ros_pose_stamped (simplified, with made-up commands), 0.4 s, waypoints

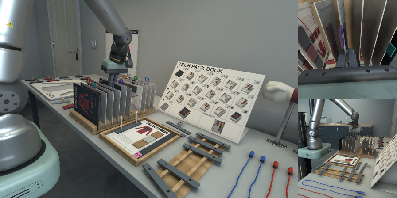R 437 116 148, -5 26 -97, -100 0 5, 6. Camera 12 -493 349, 71 62 -33, 68 -73 8
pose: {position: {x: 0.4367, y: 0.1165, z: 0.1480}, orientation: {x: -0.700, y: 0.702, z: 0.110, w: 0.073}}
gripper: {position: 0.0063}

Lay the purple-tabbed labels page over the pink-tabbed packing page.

pose: {position: {x: 0.4435, y: 0.0877, z: 0.2176}, orientation: {x: -0.685, y: 0.701, z: 0.169, w: 0.104}}
gripper: {position: 0.0000}
